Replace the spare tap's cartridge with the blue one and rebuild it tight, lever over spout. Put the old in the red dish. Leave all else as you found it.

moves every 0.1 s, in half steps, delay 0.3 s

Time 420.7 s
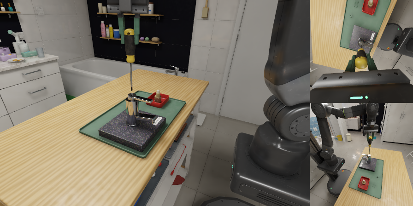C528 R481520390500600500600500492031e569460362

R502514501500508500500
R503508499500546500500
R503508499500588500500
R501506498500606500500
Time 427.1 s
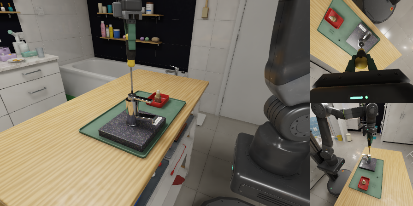C528 R481524390500600500512500401031e569460361

R500506500500620500500
R500506500500620500500
R500506500500620500500
R500506500500620500500
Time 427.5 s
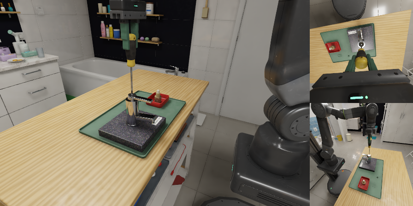C528 R481524390500600500439500421031e569460362

R500506500500622500500
R500506500500622500500
R500506500500620500500
R500506500500620500500
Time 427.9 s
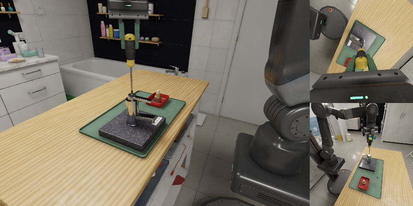C528 R481524390500600500400500497031e569460362

R502506501500620500500
R502506501500620500500
R502506501500614500500
R502506501500572500500
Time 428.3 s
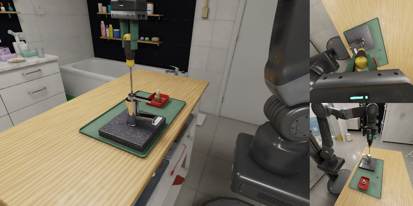C528 R480524390500600500435500576031e568460362

R500506500500528500500
hold
hold
R500496500500500500500
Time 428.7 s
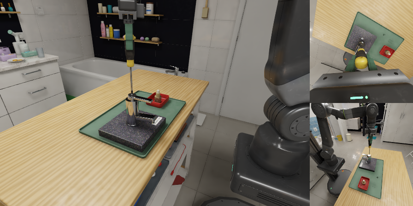C528 R480524390500600500493500600031e569460362

R500488500500492500500
R503486499500450500500
R504490498500406500500
R504496498500386500500
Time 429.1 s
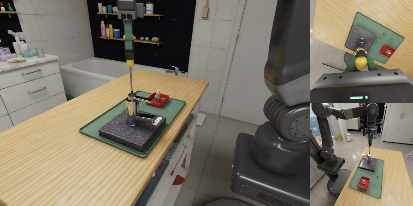C528 R480523390500600500494500600031e568460362

R503498499500382500500
R503498499500382500500
R503498499500382500500
R503498499500382500500
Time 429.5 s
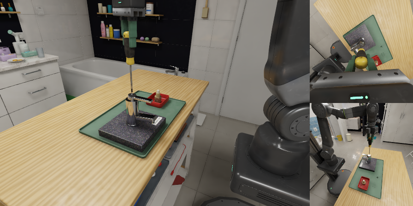C528 R480522390500600500432500573031e568460362

R504498500500382500500
R504498500500382500500
R504498500500380500500
R503498499500380500500
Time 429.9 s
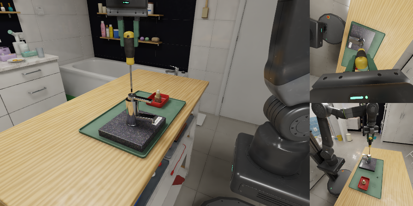C528 R480522390500600500400500494031e568460361

R503498499500382500500
R502498501500382500500
R503498502500382500500
R503498502500382500500
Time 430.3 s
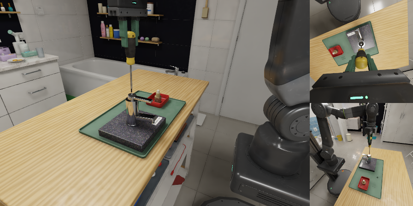C528 R480522390500600500442500419031e569460361

R503498502500380500500
R502498501500380500500
R502498501500382500500
R503498499502382501500
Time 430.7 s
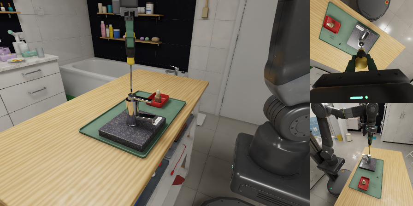C528 R481522390500600500526500403031e569460362

R503500499502382501500
R501502498500382500500
R500504500500388500500
R502508501500430500500
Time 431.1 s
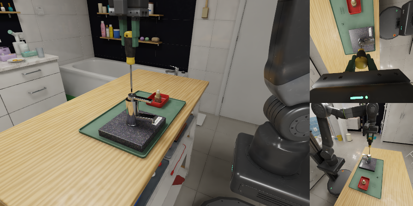C528 R481522390500600500591500460031e569460362

R503512499500484500500
R503510499500546500500
R503508499499592502500
R503506499499614502500
